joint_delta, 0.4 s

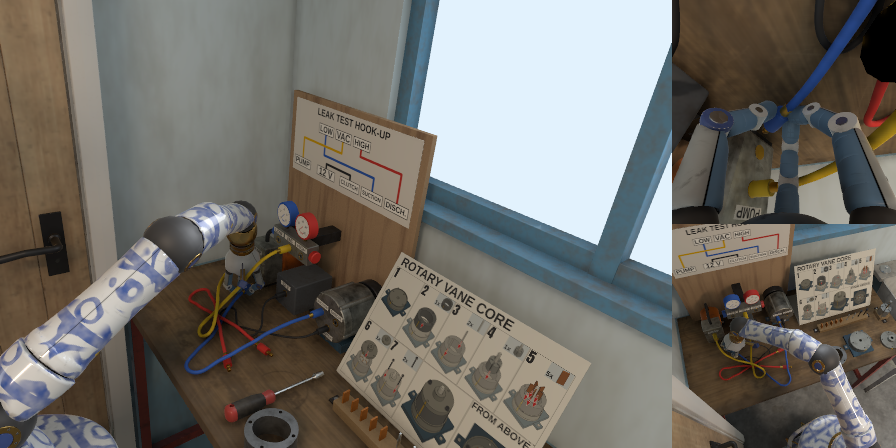R joints 4 54 40 66 -31 55 -78, 676 208 832, 21 18 -96, -37 92 10, 10, tips 0 -16 145, 8 8 144, -3 10 142. Torso joints 417. Base. Camera -36 -638 1536, 72 56 -41, 65 -75 10

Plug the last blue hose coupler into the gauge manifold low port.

R485444496455516589526502t500525485i476483479m517482483 B500500500
